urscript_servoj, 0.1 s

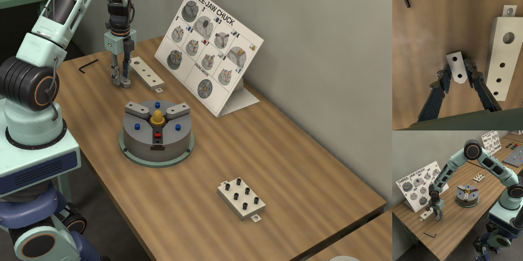R joints -27 48 15 97 -18 38 -53, 437 327 30, 0 1 -100, 96 27 0, 32. Torso joints 395. Base. Camera -210 -955 1049, 47 59 -66, 82 -56 8
servoj([-0.4792, 0.8382, 0.2646, 1.6881, -0.3169, 0.6549, -0.9275])
rq_move(196)
set_torso([0.395])
set_base([0.000, 0.000, 0.0000])

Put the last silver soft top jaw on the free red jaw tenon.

servoj([-0.4843, 0.8076, 0.2571, 1.6994, -0.2936, 0.6686, -0.8826])
rq_move(222)
